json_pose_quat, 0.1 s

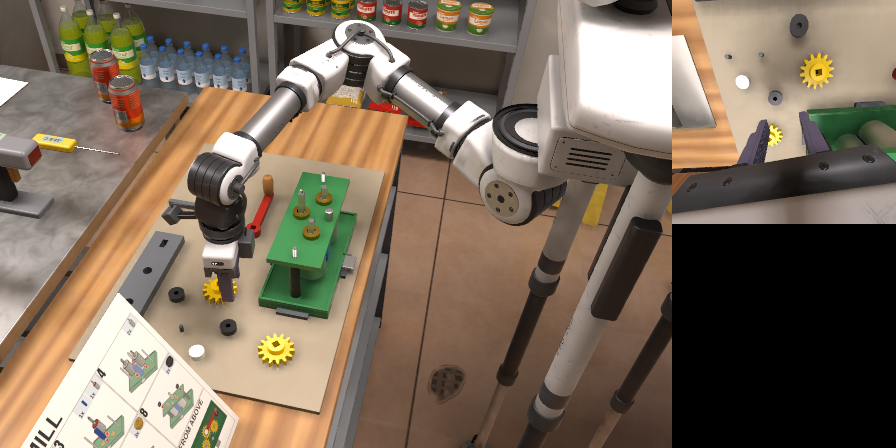R 680 161 122, -1 0 -100, 17 -99 0, 42. Base. Camera 372 836 938, 14 -72 -68, -98 -22 3
{"arm": {"position": [0.680, 0.161, 0.122], "rotation": [0.002, 0.996, 0.084, -0.004], "gripper": 0.042}, "base": [0.000, 0.000, 0.000]}

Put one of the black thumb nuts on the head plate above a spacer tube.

{"arm": {"position": [0.686, 0.174, 0.083], "rotation": [-0.001, 0.996, 0.084, -0.001]}}
